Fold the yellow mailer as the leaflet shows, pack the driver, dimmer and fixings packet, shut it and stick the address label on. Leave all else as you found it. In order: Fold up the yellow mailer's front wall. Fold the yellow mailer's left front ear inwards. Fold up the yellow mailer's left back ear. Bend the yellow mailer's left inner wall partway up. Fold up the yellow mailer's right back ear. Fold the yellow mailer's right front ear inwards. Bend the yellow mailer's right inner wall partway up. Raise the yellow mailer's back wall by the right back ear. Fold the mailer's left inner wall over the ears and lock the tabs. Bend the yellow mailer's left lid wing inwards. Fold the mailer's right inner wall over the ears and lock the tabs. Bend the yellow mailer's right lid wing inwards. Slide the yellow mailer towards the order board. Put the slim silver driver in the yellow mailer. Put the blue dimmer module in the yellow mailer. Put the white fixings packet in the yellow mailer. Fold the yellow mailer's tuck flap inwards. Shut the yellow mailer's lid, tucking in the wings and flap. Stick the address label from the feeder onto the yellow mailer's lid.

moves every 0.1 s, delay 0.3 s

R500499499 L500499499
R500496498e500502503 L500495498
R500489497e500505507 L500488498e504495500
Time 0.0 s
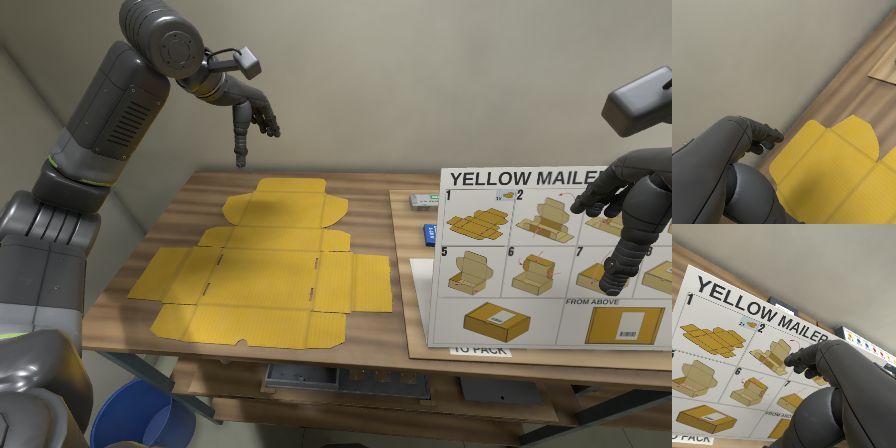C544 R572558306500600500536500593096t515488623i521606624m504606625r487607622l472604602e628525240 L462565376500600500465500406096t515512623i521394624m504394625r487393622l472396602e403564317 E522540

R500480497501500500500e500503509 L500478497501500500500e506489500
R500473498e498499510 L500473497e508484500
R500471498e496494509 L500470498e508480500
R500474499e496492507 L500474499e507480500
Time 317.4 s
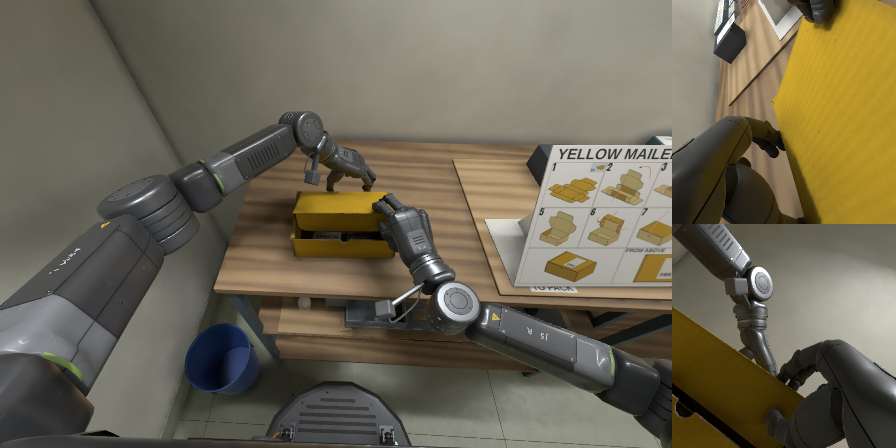C551 R526613347471556578481417553025t517532622i523573625m506570624r491540561l479540555e616604263 L510628383499598518400500491073t515498624i524409625m507409625r490460566l479460560e437576317 E502550

Rt499503500r500500497
Rt499504500r500500497l500501498
hold
R499499500498500499500t500503500i500499500m500499500r500500499
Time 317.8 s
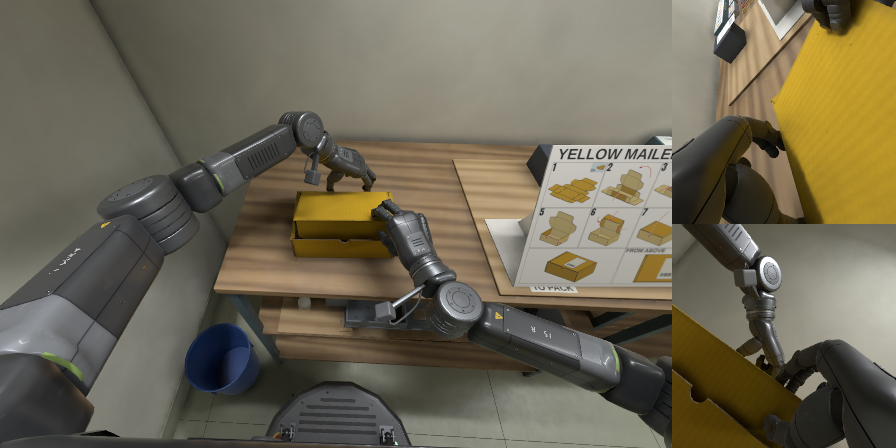C551 R526616345473563573479422559030t516527624i523573625m506571625r490541563l479539557e617603263 L510628383499598518400500491073t515498624i524409625m507409625r490460566l479460560e437576317 E502550

R499499500493502498500t500500499i500499500r500500501l501499501
R498498499488503497500i500499500m500499500
R498499499486503496500i500499500m500499500r500500501
R498499499485503495500t500501500i500499500
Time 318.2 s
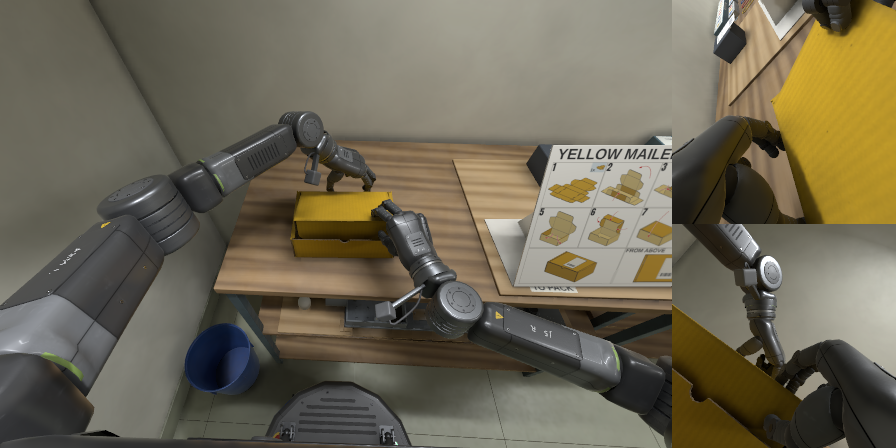C551 R526616345473564572479423560030t516527624i523573625m506571625r490541560l478540555e617603264 L510628383499598518400500491073t515498624i524409625m507409625r490460566l479460560e437576317 E502550

R498499498485503495500i500499500
R498499497484503496500i499500500m500499500
R498500497484504496500i500500499e492491523
R497499498485504496500i500500499
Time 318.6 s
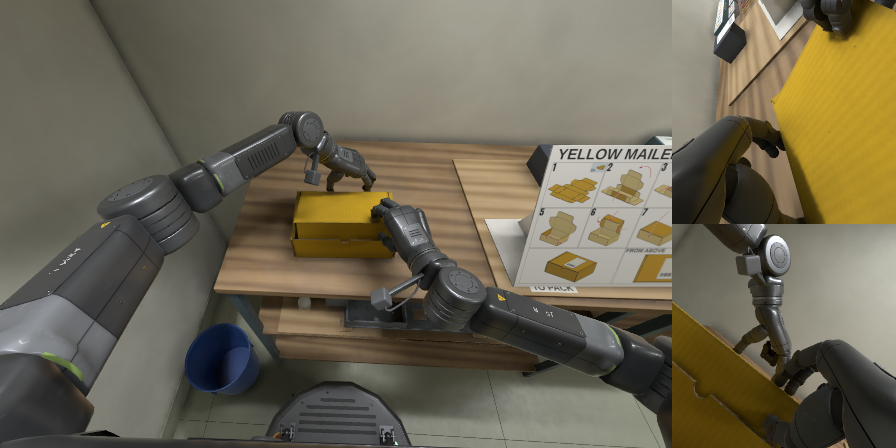C551 R526616345480577560478436574030t517527623i523573626m507571625r490540562l479539556e616600270 L510628383499598518400500491073t515498624i524409625m507409625r490460566l479460560e437576317 E502550

R498499498485503495500i501500500
R498500497485502496500t500499500i500501501m500498499
R498502497486502496500i500499501
R498505497487502497500m500497498
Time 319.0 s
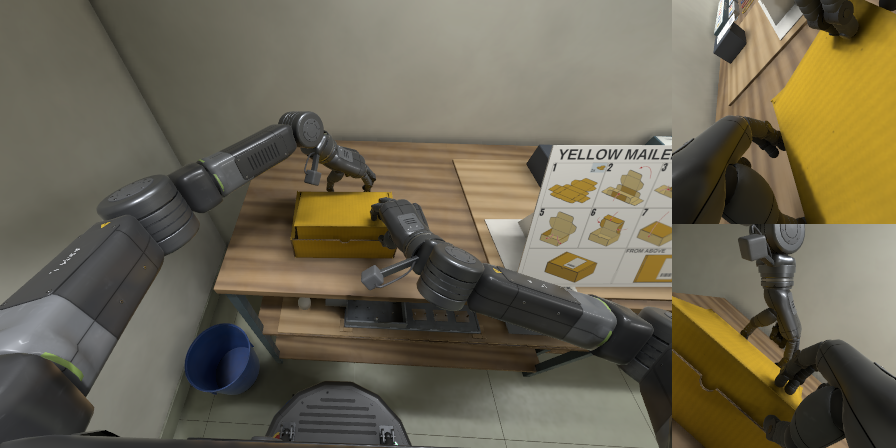C551 R526617344488589544479455587031t517527624i523573625m507573626r490540562l479539556e613597279 L510628383499598518400500491073t515498624i524409625m507409625r490460566l479460560e437576317 E502550

R499507497488502497500
R499508498488501498500t500499500i500500499
R499511500489501498500i500499499m499500500
R499511502490501498500m500501501
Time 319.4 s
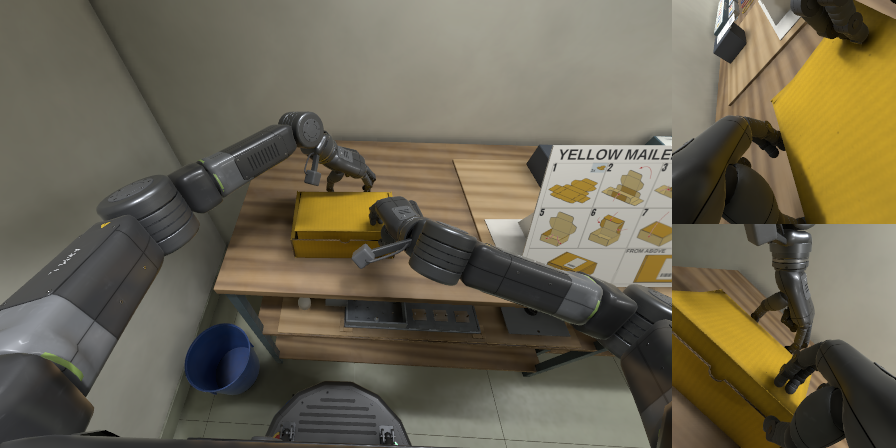C551 R526618342494596526479474594032t517526624i523573626m507573625r490540562l479539556e609595285 L510628383499598518400500491073t515498624i524409625m507409625r490460566l479460560e437576316 E502550

Ri500498500
Ri500498500
Ri500498500m500501501
R500500499
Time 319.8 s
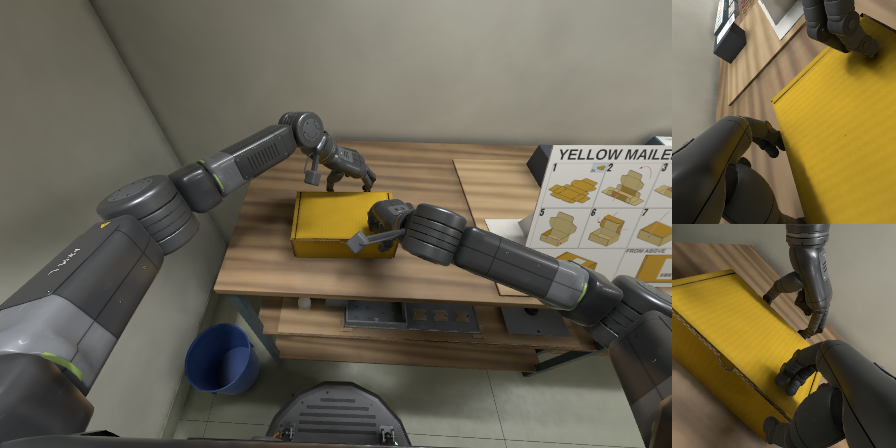C551 R526623342497599510480489597033t517525624i524574625m506571624r490540562l479539556e605595289 L510628383499598518400500491073t515498624i524409625m507409625r490460566l479460560e437576316 E502550

R500499499m500502500
R506488500i499500500 L497485500
R514471502i500501500e511483504 L495466500499499499500
R524461504t499498500r500500502l500500501e519475501 L487455497499496498500
R532462504t499497500l500500502 L479459492498494496500
